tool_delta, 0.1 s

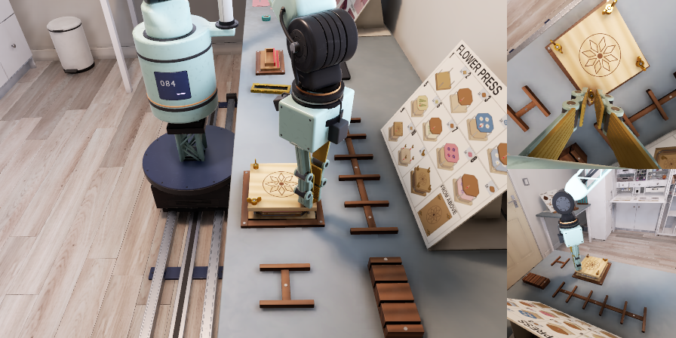R 95 600 606, 0 100 0, 69 0 72, 16. Base. Camera 674, -3 65 76, 100 4 0

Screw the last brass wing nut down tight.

R500500500500500459522 B500500500
